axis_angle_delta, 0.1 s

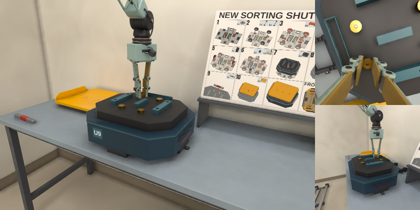R 948 47 190, 0 0 -100, -91 42 0, 26. Base. Camera 52 -495 510, 84 42 -34, 46 -89 3

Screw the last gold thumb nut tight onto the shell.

rotation: 0.00 0.00 -1.00 20.5; gripper: 1.3
base: 0.0 0.0 0.0
